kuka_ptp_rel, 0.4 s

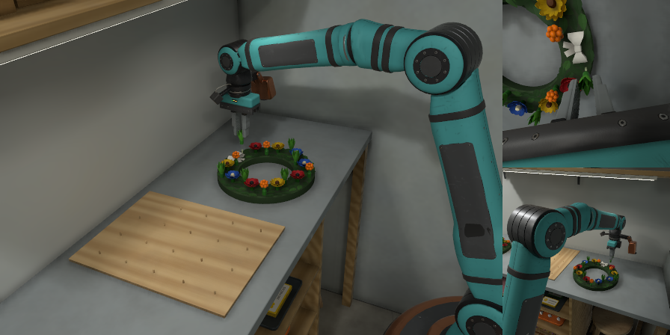R joints 3 16 88 0 76 83, 816 -44 92, 0 0 -100, 100 6 0, 20. Camera 36 915 692, 53 -68 -51, -80 -60 -4

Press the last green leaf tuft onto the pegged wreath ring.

PTP_REL {A1 -0.07, A2 0.38, A3 1.47, A4 0.00, A5 -1.85, A6 0.07}
GRIP(0.5)
